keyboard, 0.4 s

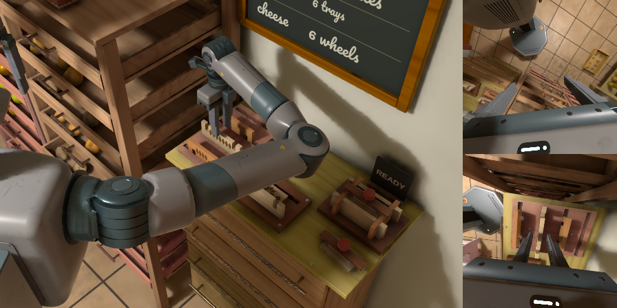R -33 1038 1060, 0 100 -1, 70 0 71, 36. L -522 720 871, 0 100 0, -99 0 13, 128. Base. Camera 1128, 0 74 68, 100 0 0

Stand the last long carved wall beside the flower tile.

R> f4 w1
